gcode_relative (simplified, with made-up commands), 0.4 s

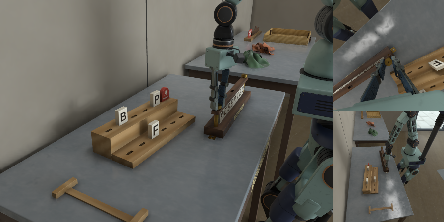R 330 76 921, 0 0 -100, 37 93 0, 24. Base. Camera 84 958 1292, 40 -82 -41, -89 -45 1

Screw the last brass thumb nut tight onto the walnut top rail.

G91 G1 X0.0 Y-0.1 Z0.6 A0.1 B-0.5 C-48.0 S0.0
